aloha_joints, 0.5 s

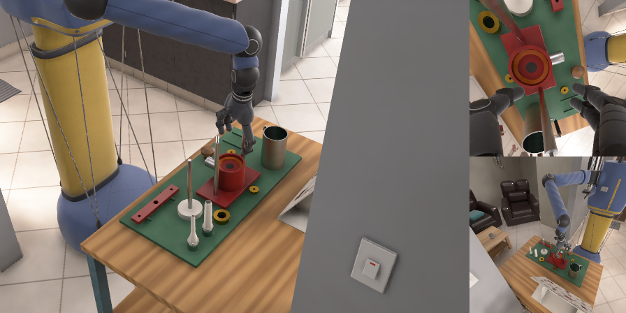R joints 96 27 -115 82 -69 18 -15, 841 -157 1035, -14 9 -99, -93 34 17, 88, tips 0 -56 176, 15 54 177, -15 54 177. Torso joints 893. Base. Camera 1560 -1262 2030, -42 65 -63, 82 57 5
[1.682, 0.469, -2.007, 1.425, -1.210, 0.316, -0.259, 0.58, 0.000, -0.056, 0.176, 0.015, 0.054, 0.177, -0.015, 0.054, 0.177, 0.893, 0.000, 0.000, 0.000]

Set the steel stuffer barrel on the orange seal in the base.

[1.722, 0.262, -2.060, 1.342, -1.171, 0.237, -0.511, 0.68, 0.000, -0.064, 0.177, 0.015, 0.062, 0.178, -0.015, 0.062, 0.178, 0.894, 0.000, 0.000, -0.001]
